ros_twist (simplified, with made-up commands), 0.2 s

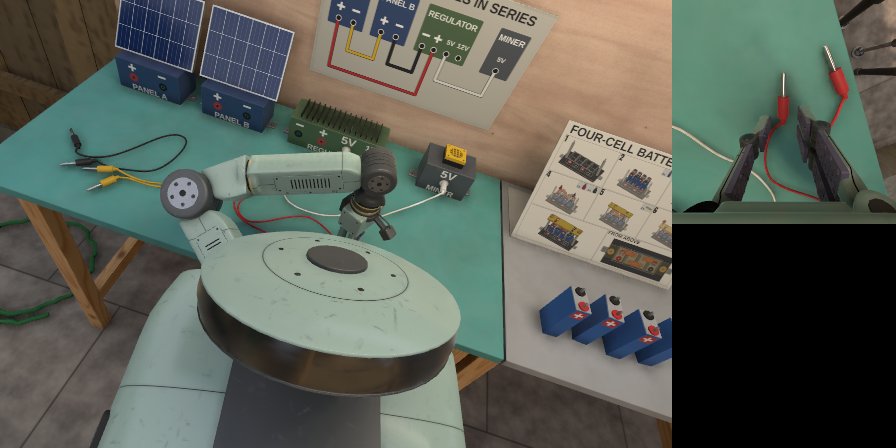R 505 -97 1014, 0 0 -100, -78 62 0, 34. Base. Camera -64 53 1761, 64 -12 -76, 7 -98 21

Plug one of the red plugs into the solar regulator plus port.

twist: {linear: {x: 0.000, y: 0.001, z: -0.014}, angular: {x: 0.00, y: 0.00, z: 0.00}}
gripper: {position: 0.034}
cmd_vel: {linear: {x: 0.000, y: 0.000}, angular: {z: 0.00}}
